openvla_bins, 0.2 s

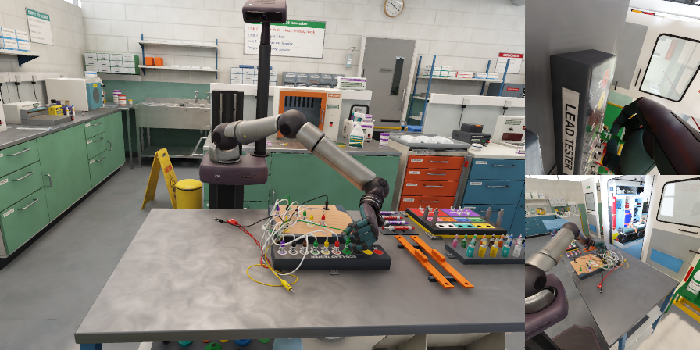R 234 195 889, -85 50 -15, 34 31 -89, 0, tips 17 36 106, 19 56 109, 7 45 63, -10 43 55, -22 42 51. Base. Camera 506, 5 -95 -30

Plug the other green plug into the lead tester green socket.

128 132 130 131 130 121 0 129 132 125 129 125 125 128 128 128 128 128 128 128 128 128 128 128 128
